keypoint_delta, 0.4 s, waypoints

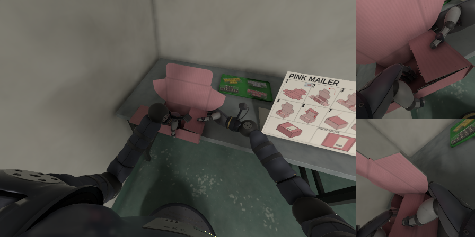R 106 509 436, -99 17 3, 7 25 97, 81, tips 22 2 126, 21 96 127, 4 99 126, -12 98 121, -26 99 105. L -8 562 382, 10 98 -16, -27 -13 -95, 58, tips 15 -9 124, 21 -81 125, 4 -83 124, -12 -78 121, -27 -80 110. Base. Head 16 51. Camera 585, 0 78 63, 100 0 0

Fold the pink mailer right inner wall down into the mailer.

R499505499500501505500499496t493501500i500500500m500500500r500500500l498501500 L498480494499499494505501502t500500501i500498500m500498501r500496500l500496500 B500500500 E500500
